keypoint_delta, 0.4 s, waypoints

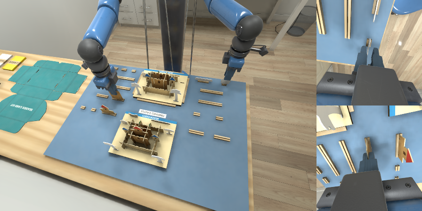R -255 522 409, 0 100 -1, -27 -1 -96, 2. L 270 526 466, 0 100 0, 27 0 96, 15. Base. Camera 1421, -8 85 52, 100 9 0

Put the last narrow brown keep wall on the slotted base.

R516440518495500496505500503 L500500500 B500500500
